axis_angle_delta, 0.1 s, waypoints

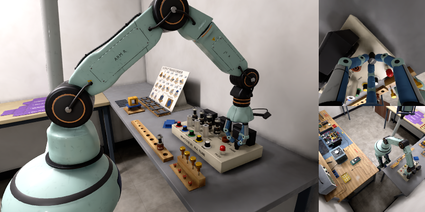R 540 -97 96, 0 0 -100, -97 -25 1, 18, tips 0 -17 147, 15 9 147, -16 7 147. Base. Camera -5 -586 493, 38 86 -33, 91 -42 -5

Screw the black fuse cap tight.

position: 0.0 0.0 0.7; rotation: 0.00 0.00 1.00 26.0; gripper: 2.4; thumb: 0.0 -0.4 0.0; index: 0.3 0.1 0.0; middle: -0.3 0.3 0.0
base: 0.0 0.0 0.0
